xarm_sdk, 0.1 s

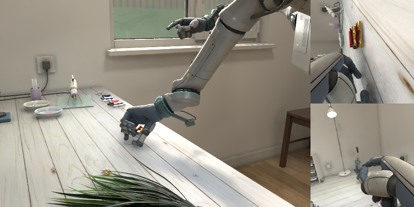R 537 -97 1040, 20 78 -59, 95 -1 31, 0, tips 33 78 95, 29 110 115, 5 29 74, -8 26 68, -19 28 65. L 633 317 754, 44 54 -71, -78 63 0, 12, tips 17 -26 104, 18 -69 105, 7 -37 87, -9 -31 79, -18 -32 70. Camera 379 1056 1080, 22 -94 -26, -97 -23 0
right.set_servo_cartesian([537.0, -96.7, 1039.6, 152.5, -48.1, 110.4])
right.set_gripper_position(0)
right.move_thumb(33.1, 78.3, 94.8)
right.move_index(28.9, 109.9, 115.4)
right.move_middle(5.4, 28.7, 74.2)
right.move_ring(-8.1, 26.2, 68.0)
right.move_little(-19.1, 28.4, 64.6)
left.set_servo_cartesian([632.6, 317.3, 754.4, -179.6, 44.5, -128.9])
left.set_gripper_position(107)
left.move_thumb(17.2, -26.2, 103.8)
left.move_index(17.6, -69.3, 105.2)
left.move_middle(6.6, -36.7, 86.6)
left.move_ring(-8.8, -31.5, 78.8)
left.move_little(-17.7, -32.2, 70.0)

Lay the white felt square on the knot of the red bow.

right.set_servo_cartesian([537.0, -96.9, 1039.5, 152.5, -48.2, 110.4])
right.move_thumb(32.8, 77.6, 94.7)
right.move_index(29.0, 110.7, 115.5)
right.move_middle(5.3, 29.2, 74.4)
right.move_ring(-8.5, 26.4, 67.9)
right.move_little(-18.2, 28.6, 64.2)
left.set_servo_cartesian([631.0, 316.8, 752.4, -179.6, 44.5, -123.4])
left.set_gripper_position(105)
left.move_thumb(17.2, -25.8, 104.6)
left.move_index(17.6, -69.2, 105.1)
left.move_middle(6.5, -36.7, 86.4)
left.move_ring(-8.7, -31.1, 77.3)
left.move_little(-17.5, -32.5, 70.8)
